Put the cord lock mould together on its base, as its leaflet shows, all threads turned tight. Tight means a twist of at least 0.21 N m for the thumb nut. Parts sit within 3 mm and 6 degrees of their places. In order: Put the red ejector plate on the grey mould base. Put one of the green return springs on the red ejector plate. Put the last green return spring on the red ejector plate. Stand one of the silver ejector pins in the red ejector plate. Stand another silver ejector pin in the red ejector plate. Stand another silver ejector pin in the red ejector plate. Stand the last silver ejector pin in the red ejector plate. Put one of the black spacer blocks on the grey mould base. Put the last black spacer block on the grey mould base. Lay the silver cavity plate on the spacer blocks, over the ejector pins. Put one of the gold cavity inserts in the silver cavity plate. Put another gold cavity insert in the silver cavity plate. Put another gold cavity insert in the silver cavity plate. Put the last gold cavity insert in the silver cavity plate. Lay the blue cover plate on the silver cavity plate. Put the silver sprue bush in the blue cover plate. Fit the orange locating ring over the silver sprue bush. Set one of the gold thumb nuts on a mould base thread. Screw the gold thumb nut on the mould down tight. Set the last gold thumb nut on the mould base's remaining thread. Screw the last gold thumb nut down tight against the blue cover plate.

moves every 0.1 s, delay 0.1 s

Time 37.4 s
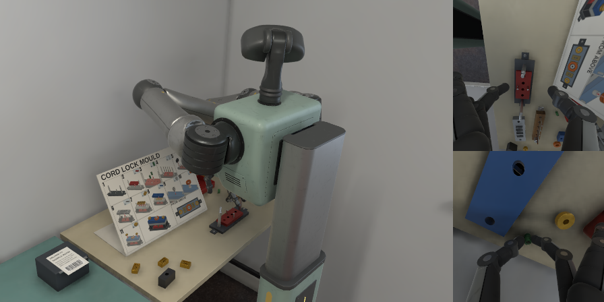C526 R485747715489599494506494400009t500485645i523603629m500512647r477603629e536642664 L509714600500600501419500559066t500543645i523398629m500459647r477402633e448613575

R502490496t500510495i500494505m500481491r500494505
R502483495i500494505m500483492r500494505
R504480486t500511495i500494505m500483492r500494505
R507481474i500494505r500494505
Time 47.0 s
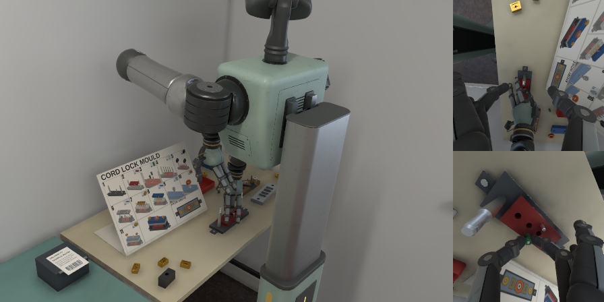C526 R519741614488599491523494403007t500486644i523581644m500511647r477581644e570628668 L499694586500600501419500559066t500543645i523398629m500459647r477402633e437588568

R500499499
Rt500499499m500501499
hold
Rt500496500m500504500
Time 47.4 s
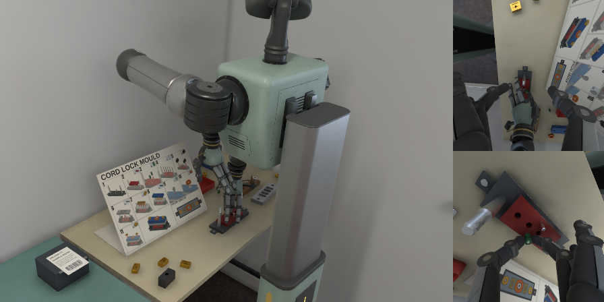C526 R519741614488599491523494403010t500485644i523581644m500512647r477581644e570628668 L499694586500600501419500559066t500543645i523398629m500459647r477402633e437588568

R500498499t500496500m500504500
R500492499i500503499r500503499
R500484499i500512493m500503500r500512493
R500474500t500497501i500515490m500503500r500515490
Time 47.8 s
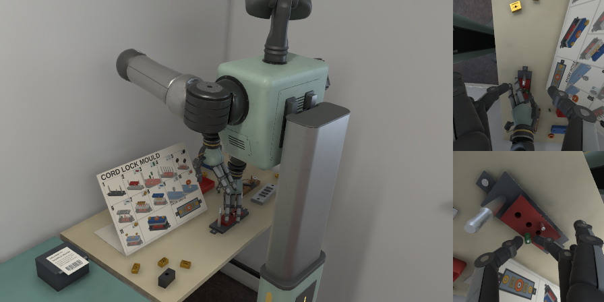C526 R519740614488599491523494403017t500481644i523582644m500516647r477582644e570627669 L499694586500600501419500559066t500543645i523398629m500459647r477402633e437588568

R499468504500501499500t500498501m500503500
R496474515501502498500
R494487528501503497500i500505496r500505496
R491500541501504497500
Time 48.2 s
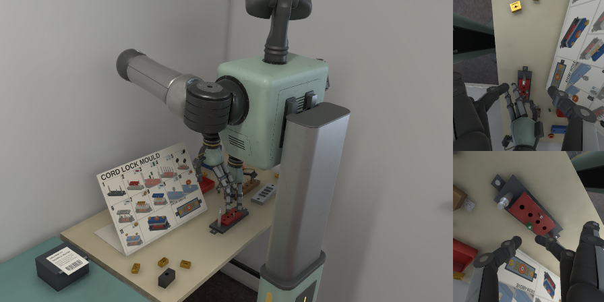C526 R518729618489599491521494403022t500479645i523594637m500519647r477594637e572621671 L499694586500600501419500559066t500543645i523398629m500459647r477402633e437588568

R490510548501504496500e500491503
R489514554501505495500i500504497r500504497e495493502
R488515555501505496500i500504497r500504497e491497500
R488515556502505496500i500504497r500504497
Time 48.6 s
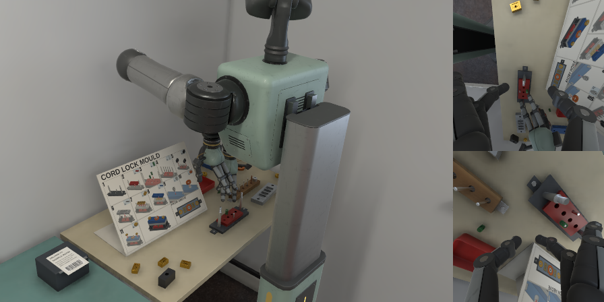C526 R515732638494600492515493401023t500479645i523596635m500519647r477596635e572617672 L499694586500600501419500559066t500543645i523398629m500459647r477402633e437588568

R490513550502505496500i500504496r500504496
R493508535i500504496r500504496
R496504519501502499500
R497502509
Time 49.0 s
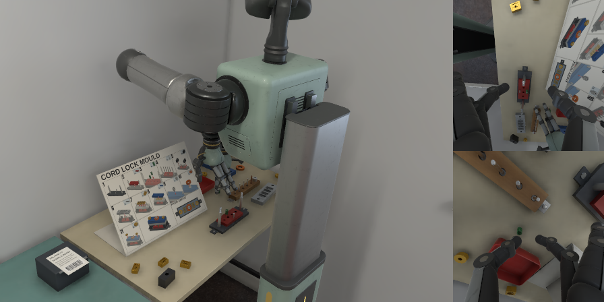C526 R511737660499600494508494401023t500479645i523600631m500519647r477600631e568617672 L499694586500600501419500559066t500543645i523398629m500459647r477402633e437588568

R499501504501501499500
R500500502
R500499500501500500500
hold
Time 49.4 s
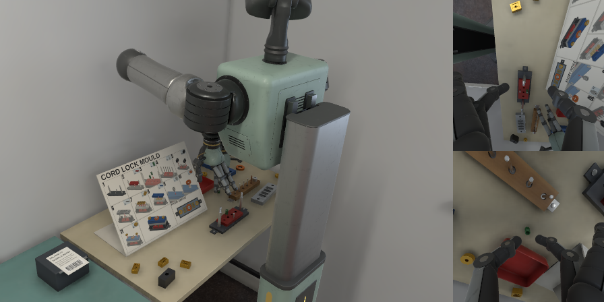C526 R511738663500600495506495400023t500479645i523602629m500519647r477602629e566617672 L499694586500600501419500559066t500543645i523398629m500459647r477402633e437588568

hold
hold
R500504498
R500509498
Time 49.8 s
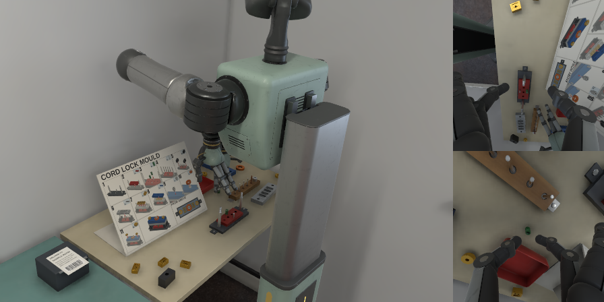C526 R511739663500600495506495400023t500479645i523602629m500519647r477602629e566618672 L499694586500600501419500559066t500543645i523398629m500459647r477402633e437588568

R500514498
R500516498t500502500m500498500
R501514498t500505500m500495500
R500508499
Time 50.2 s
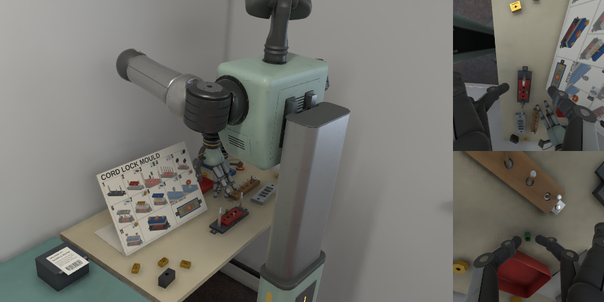C526 R511745663500600495506495400022t500480645i523602629m500519647r477602629e565621670 L499694586500600501419500559066t500543645i523398629m500459647r477402633e437588568

R501503498t500505500m500495500
Rt500505500m500495500
Rt500505500m500495500
R500499499t500505500m500495500
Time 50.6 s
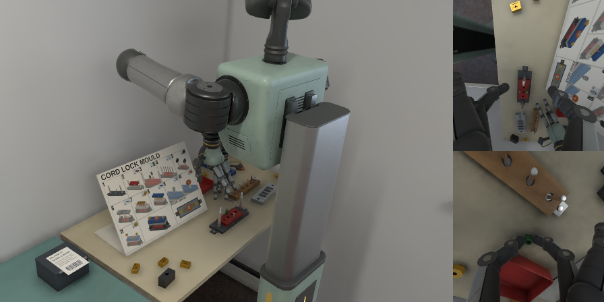C526 R511747663500600495506495400011t500485645i523602629m500513647r477602629e564622670 L499694586500600501419500559066t500543645i523398629m500459647r477402633e437588568

Rt500502499m500496498
Rt500506497i500497503m500489495r500497503
R500498498t500510495i500494505m500483491r500494505
R500491498t500511495i500494505m500483492r500494505
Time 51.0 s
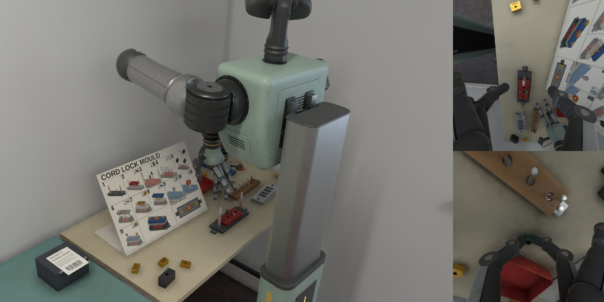C526 R511747663500600495506495400008t500486645i523601630m500511646r477601630e564622670 L499694586500600501419500559066t500543645i523398629m500459647r477402633e437588568

R501483496t500511495i500494505m500483492r500494505
R504481487i500494505r500494505
R508483476i500493505r500493505e506491504
R512485461i500493505r500493505
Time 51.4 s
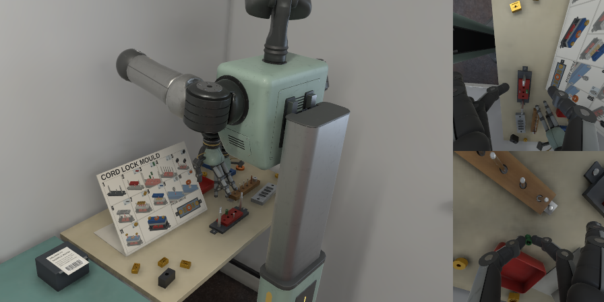C526 R512740658500600495507495400007t500487644i523593637m500511646r477593637e567618672 L499694586500600501419500559066t500543645i523398629m500459647r477402633e437588568

R516487449i500493504r500493504
R518488441i500493504r500493504
R519488439
R519488438i500494503r500494503e492508496
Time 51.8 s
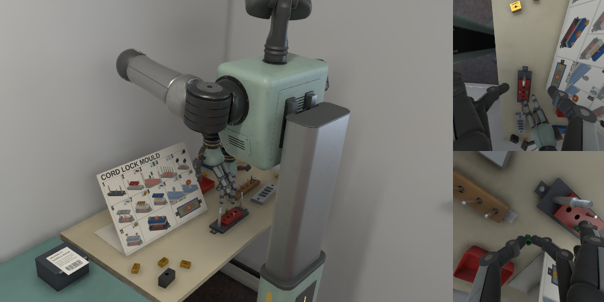C526 R518735637500600495506495400007t500487644i523586641m500511646r477586641e570619672 L499694586500600501419500559066t500543645i523398629m500459647r477402633e437588567

R517488441e486509495
R515491449i500496502r500496502e484511494
R512496462i500496502r500496502
R507503478
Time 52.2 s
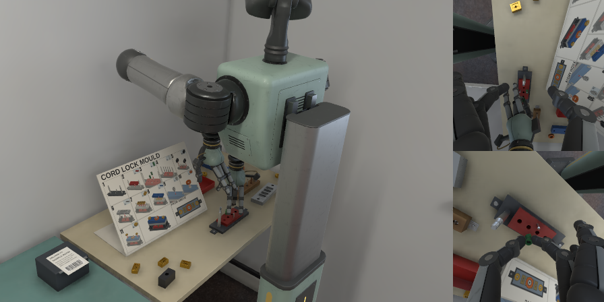C526 R525731612499600495506495400006t500487644i523580644m500511646r477580644e564625669 L499694586500600501419500559066t500543645i523398629m500459647r477402633e437588568

R504509489
R501509496
R501505497499501500500
R500502498
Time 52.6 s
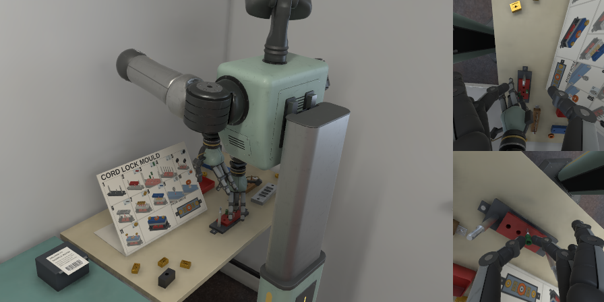C526 R525734609500600495506495400006t500487644i523578645m500511646r477578645e563628668 L499694586500600501419500559066t500543645i523398629m500459647r477402633e437588568

R500500499500500500500
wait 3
R500500499
R499502500499500500500
R500503500
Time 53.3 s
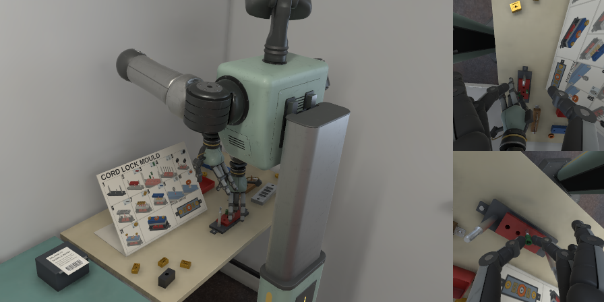C526 R525735609500600494506494400006t500487644i523578645m500511646r477578645e563628668 L499694586500600501419500559066t500543645i523398629m500459647r477402633e437588568

R500502499
R500501498
R500502498
R500502498
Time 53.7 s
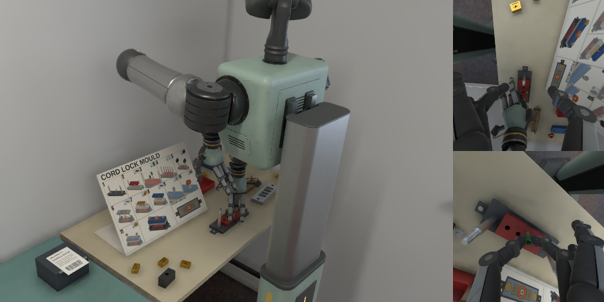C526 R525736610500600493506493400006t500487644i523578645m500511646r477578645e564628667 L499694586500600501419500559066t500543645i523398629m500459647r477402633e437588568

R500502499
R500503499
R501504499
R501504499
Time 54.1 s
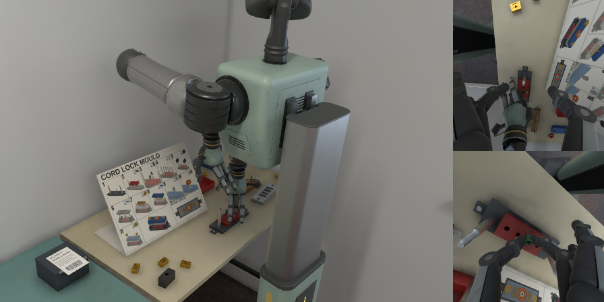C526 R525737609500600493506493400006t500487644i523578645m500511646r477578645e564629667 L499694586500600501419500559066t500543645i523398629m500459647r477402633e437588568

R500504499
R500504498
R500504498
R500504499
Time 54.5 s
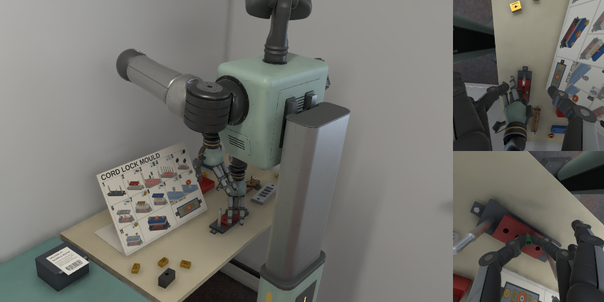C526 R525740609500600493506493400006t500487644i523578645m500511646r477578645e564630667 L499694586500600501419500559066t500543645i523398629m500459647r477402633e437588568

R500504499
R500503499
hold
R500499499
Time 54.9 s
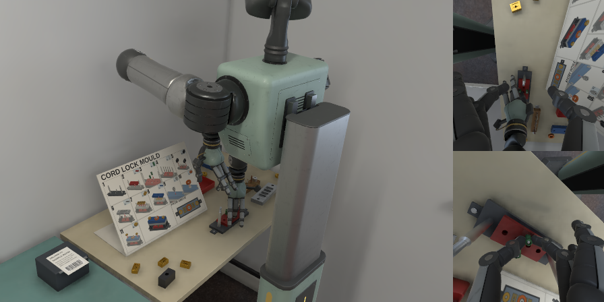C526 R525741609500600493506493400006t500487644i523578645m500511646r477578645e564631666 L499694586500600501419500559066t500543645i523398629m500459647r477402633e437588568

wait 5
Rt500509496m500486494
R500499499t500504499m500494498
Rt500499500m500500501
Rm500501500
Rt500499500
Rt500499500m500500499
Rt500498499m500502499
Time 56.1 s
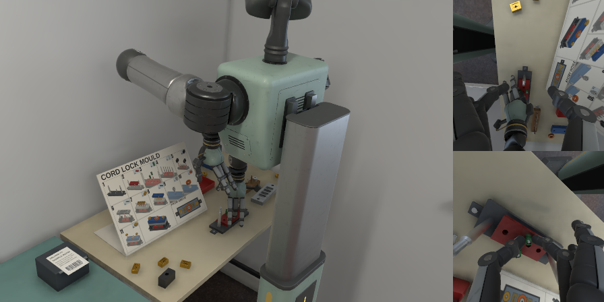C526 R525741610500600493506493400010t500485645i523578645m500513647r477578645e564631666 L499694586500600501419500559066t500543645i523398629m500459647r477402633e437588568

R500498498t500496499m500504499
R501492499t500496500
R500486501t500499500i500509495m500501500r500509495
R500484508500499500500t500500501i500514492r500514492
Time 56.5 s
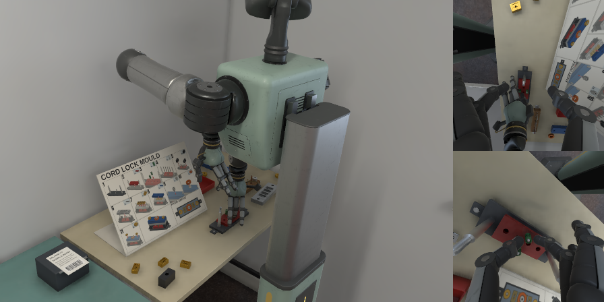C526 R525739610500600493506493400017t500482644i523578645m500517646r477578645e564630667 L499694586500600501419500559066t500543645i523398629m500459647r477402633e437588568

R500484518500498500500i500514492m500499501r500514492
R502482533500497500500i500513491r500513491
R501479546500496500500i500512491r500512491
R501477554500496500500
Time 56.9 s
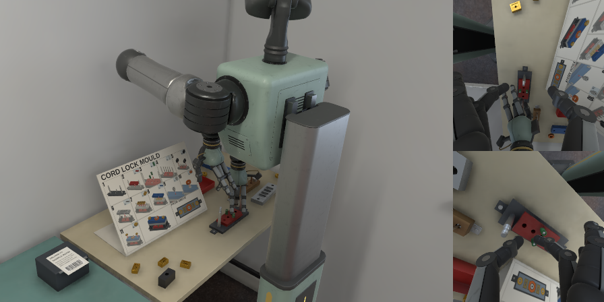C526 R526732621500600493509493401016t500483645i523594636m500516647r477594636e570623670 L499694586500600501419500559066t500543645i523398629m500459647r477402633e437588568

R502476557500495500500i500506495r500506495
R502477553500495500500e524472506
R500481548500496500500
R500496539500497499500
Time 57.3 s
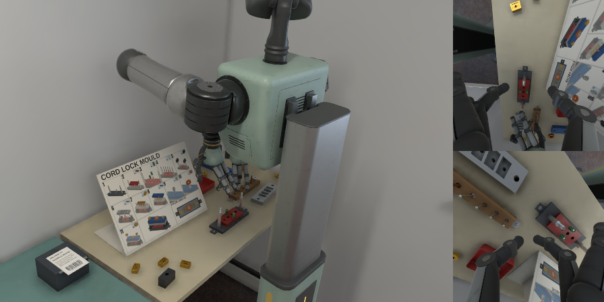C526 R527722645500600493516493402016t500483645i523602630m500516647r477602630e583610674 L499694586500600501419500559066t500543645i523398629m500459647r477402633e437588567

R501511528500498499500
R501516514
R500514503
R500510499
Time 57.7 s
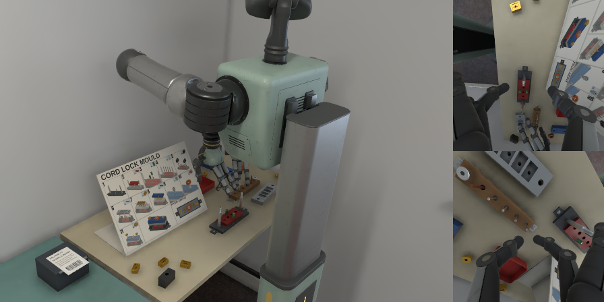C526 R528727656501600492519492402016t500483645i523602629m500516647r477602629e585610674 L499694586500600501419500559066t500543645i523398629m500459647r477402633e437588567

R501506498
hold
R500500499
hold
hold
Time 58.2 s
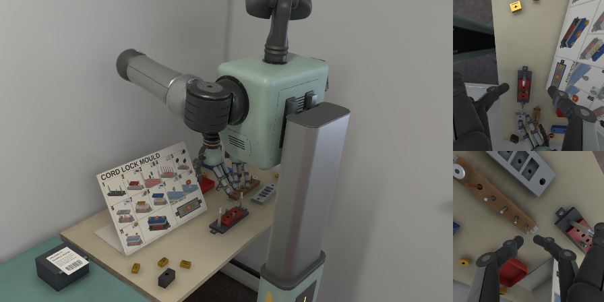C526 R528729656501600493519493402016t500483645i523602629m500516647r477602629e584611673 L499694586500600501419500559066t500543645i523398629m500459647r477402633e437588567

hold
R500505498
R500511498
R501517499
R500519499t500502500m500498500
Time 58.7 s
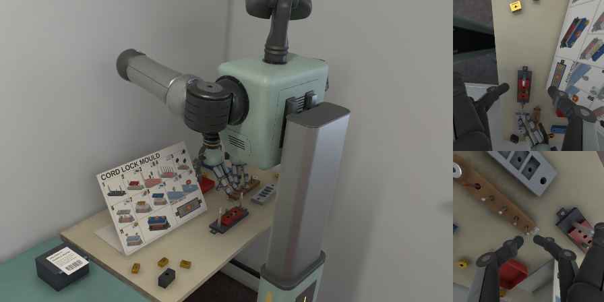C526 R528732656501600493519492402016t500483645i523602629m500516647r477602629e583613673 L499694586500600501419500559066t500543645i523398629m500459647r477402633e437588567

R500516499t500505500m500495500
R500510499
R501504498t500505500m500495500
Rt500505500m500495500
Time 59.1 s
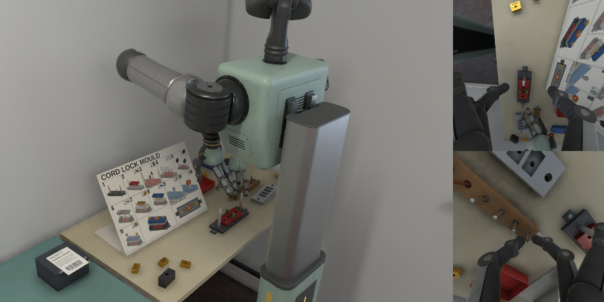C526 R528738656501600492519492402009t500486645i523602629m500512647r477602629e581616672 L499694586500600501419500559066t500543645i523398629m500459647r477402633e437588567

Rt500505500m500495500
Rt500505500m500495500
Rt500502499m500495498
Rt500506497i500496504m500489494r500496504
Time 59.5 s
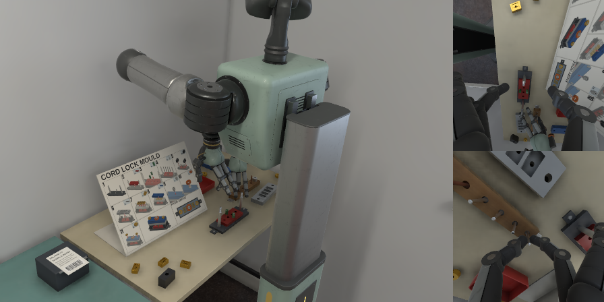C526 R528739656501600493519493402002t500490645i523602629m500509648r477602629e581616672 L499694586500600501419500559066t500543645i523398629m500459647r477402633e437588567

R500498499t500509495i500494505m500483491r500494505
R500491499t500510495i500494505r500494505
R500483499t500511495i500494505r500494505
R500476496i500494505r500494505e504487503
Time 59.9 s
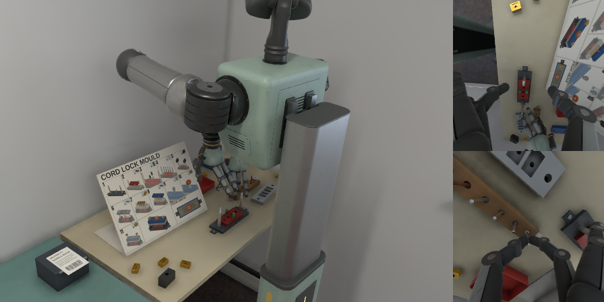C526 R528736656501600493519493402000t500490645i523597634m500508646r477597634e583615673 L499694586500600501419500559066t500543645i523398629m500459647r477402633e437588567

R500472492500500499500i500493505r500493505e501486503
R500475482501499497500e493491502
R498480470501499495500e483498501
R497482456501498493500i500496503r500496503e468501500
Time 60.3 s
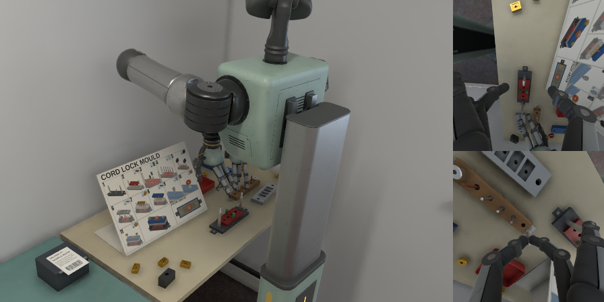C526 R528727652503600493519493402000t500490645i523590639m500508646r477590639e583610674 L499694586500600501419500559066t500543645i523398629m500459647r477402633e437588567

R498481446501498491500i500495503r500495503
R498482445502498490500
R498487451502498491500i500499500r500499500e445502491
R499501461501499493500i500499500r500499500e451502489
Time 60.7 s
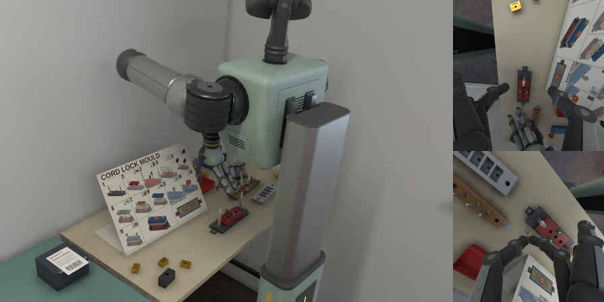C526 R527719632514599495521492403000t500490645i523585642m500508646r477585642e566612673 L499694586500600501419500559066t500543645i523398629m500459647r477402633e437588567

R500516473500499495500i500498501r500498501e465511488
R500527485i500496502r500496502e481518490
R500529495
R501523499
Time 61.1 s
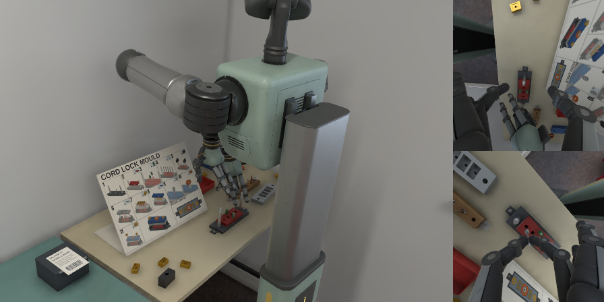C526 R526726619522597496522491403000t500490645i523582643m500508646r477582643e550618668 L499694586500600501419500559066t500543645i523398629m500459647r477402633e437588568

R501516499i500497501r500497501e504514496
R500510499
R500506498
Ri500498501r500498501
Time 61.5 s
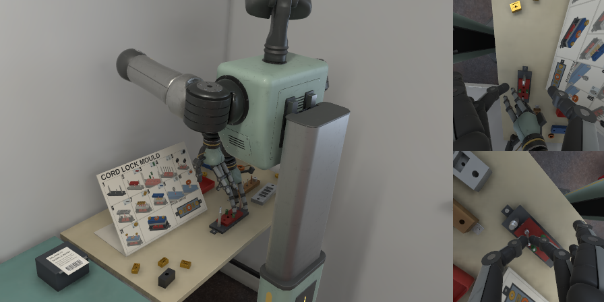C526 R526733619522597495522490403000t500490645i523579644m500508646r477579644e551622667 L499694586500600501419500559066t500543645i523398629m500459647r477402633e437588568

hold
hold
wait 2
R501500499
R501501499500501499500
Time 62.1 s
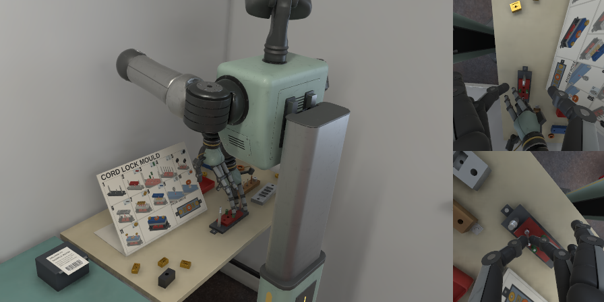C526 R526734619522598495522491403000t500490645i523577645m500508646r477577645e551622667 L499694586500600501419500559066t500543645i523398629m500459647r477402633e437588568

R501502499
R500502499
R500502499
R499501498
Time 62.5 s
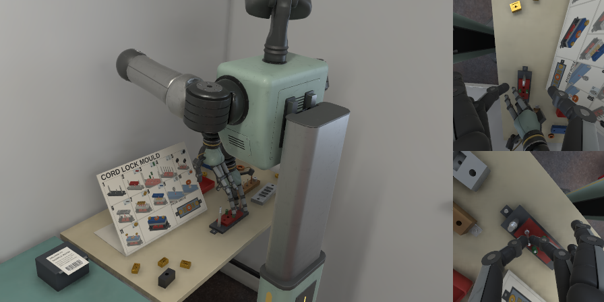C526 R526735619523597495521490403000t500490645i523577645m500508646r477577645e551623667 L499694586500600501419500559066t500543645i523398629m500459647r477402633e437588568

R498500498
hold
R498499499
R498500499
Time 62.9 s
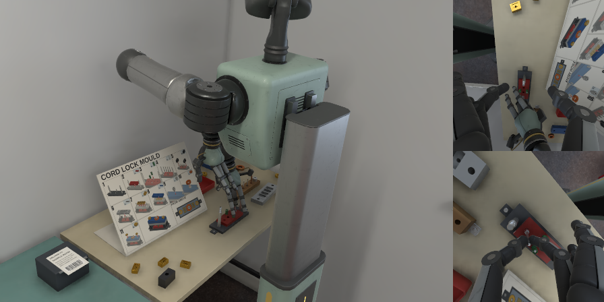C526 R525735619523597495521490403000t500490645i523577645m500508646r477577645e550623666 L499694586500600501419500559066t500543645i523398629m500459647r477402633e437588568

R500500499500500503500
R504500499499500507500
R507500500498500510500
R508500500498500512500
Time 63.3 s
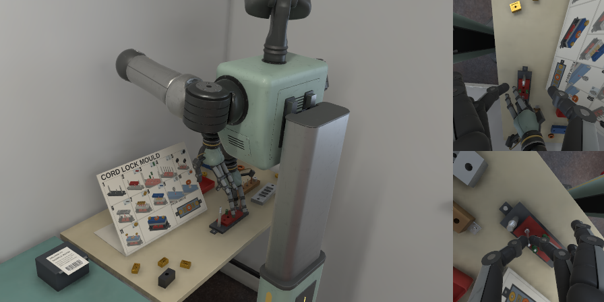C526 R526736619514599494522491403000t500490645i523577645m500508646r477577645e557623668 L499694586500600501419500559066t500543645i523398629m500459647r477402633e437588568

R507500500498500512500
R505500500498500508500
R502501499
R500503499500500501500
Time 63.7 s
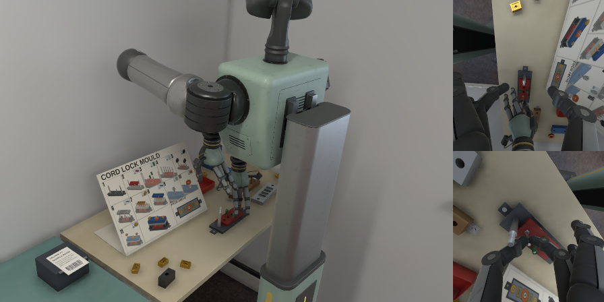C526 R528736620502600492523492403000t500490645i523577645m500508646r477577645e568622670 L499694586500600501419500559066t500543645i523398629m500459647r477402633e437588568

R500503499
R500502499
hold
R501499499
